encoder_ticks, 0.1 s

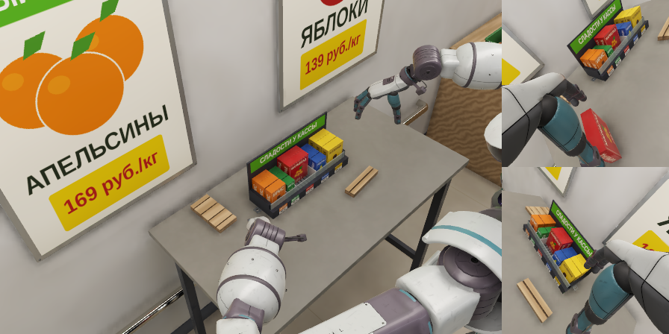R joints 85 76 -72 118 78 -56 14, 621 -328 260, 1 0 -100, 87 49 1, 113, tips 22 -9 153, 34 124 154, 9 125 155. L joints 101 78 -108 128 54 -42 38, 548 284 142, 2 -1 -100, -89 45 -2, 116, tips 22 10 153, 34 -126 155, 9 -126 154. Torso joints 539. Base. Camera -105 829 1338, 55 -44 -70, -66 -75 -5
3020,2911,1229,3389,2933,1412,2208,113,22,-9,153,34,124,154,9,125,155,3200,2932,824,3505,2661,1573,2484,116,22,10,153,34,-126,155,9,-126,154,539,0,0,2048

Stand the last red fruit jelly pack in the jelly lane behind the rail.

3022,2918,1232,3393,2929,1401,2225,113,22,-8,153,33,125,154,9,126,155,3201,2931,824,3505,2661,1572,2484,115,22,9,153,34,-126,155,9,-125,154,538,0,0,2048
